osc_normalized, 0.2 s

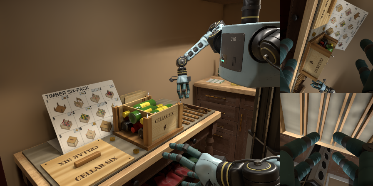R 204 -408 147, -3 28 -96, -54 -81 -22, 18, tips 18 -17 131, 19 17 131, -19 17 131, -19 -17 131. L 390 330 166, 61 -73 -31, 48 3 87, 100, tips 19 58 131, 19 -58 131, -19 -58 131, -19 58 131. Base. Camera 507 841 533, -2 -96 -27, -100 3 -3

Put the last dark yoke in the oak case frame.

[-0.214, -0.227, -0.099, -0.175, -0.005, -0.135, 0.67, 0.000, 0.000, 0.000, 0.000, 0.000, 0.000, 0.000, 0.000, 0.000, 0.000, 0.000, 0.000, 0.000, 0.000, 0.000, 0.000, 0.000, 0.000, -0.79, 0.000, 0.000, 0.000, 0.000, 0.000, 0.000, 0.000, 0.000, 0.000, 0.000, 0.000, 0.000, 0.000, 0.000, 0.000]
